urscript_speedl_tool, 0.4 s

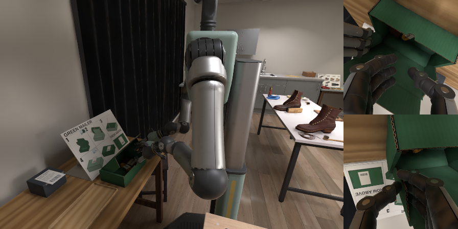R -196 571 949, -85 53 2, -9 -11 -99, 0, tips 0 -6 144, 23 3 144, 0 10 147, -23 10 147. L -173 533 798, -67 55 50, -26 45 -85, 19, tips 0 22 145, 23 -15 147, 0 -16 147, -23 -15 147. Base. Camera 688, 0 36 93, 100 -1 0

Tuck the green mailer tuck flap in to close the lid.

speedl(in_tool([0.000, 0.000, 0.000, 0.00, 0.00, 0.00]), a=5) # right
rq_move(255) # right
set_thumb([0.000, 0.000, 0.000]) # right
set_index([0.000, 0.000, 0.000]) # right
set_middle([0.000, 0.000, 0.000]) # right
set_ring([0.000, 0.000, 0.000]) # right
speedl(in_tool([-0.067, -0.068, -0.095, 0.04, 0.07, -0.85]), a=5) # left
rq_move(243) # left
set_thumb([0.000, -0.024, -0.008]) # left
set_index([0.000, 0.014, -0.005]) # left
set_middle([0.000, 0.017, -0.005]) # left
set_ring([0.000, 0.012, -0.005]) # left
set_base([0.000, 0.000, 0.000])
